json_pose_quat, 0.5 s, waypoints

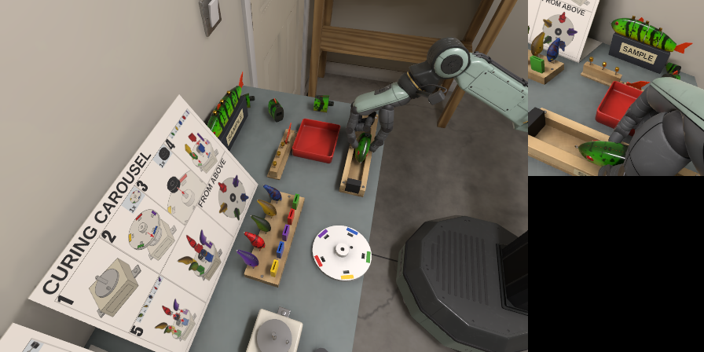R 609 102 49, 2 34 -94, 100 0 2, 16, tips 17 27 148, 22 71 148, 8 53 79, -13 49 71. Base. Camera 637 693 669, 24 -55 -80, -94 -32 -6
{"arm": {"position": [0.609, 0.102, 0.049], "rotation": [0.115, -0.696, -0.697, -0.129], "gripper": 0.016, "thumb": [0.017, 0.027, 0.148], "index": [0.022, 0.071, 0.148], "middle": [0.008, 0.053, 0.079], "ring": [-0.013, 0.049, 0.071]}, "base": [0.000, 0.000, 0.000]}

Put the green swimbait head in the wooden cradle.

{"arm": {"position": [0.611, 0.158, 0.049], "rotation": [0.114, -0.695, -0.698, -0.130], "gripper": 0.001, "thumb": [0.020, 0.040, 0.146], "index": [0.022, 0.066, 0.146], "middle": [0.008, 0.054, 0.076], "ring": [-0.014, 0.052, 0.068]}}
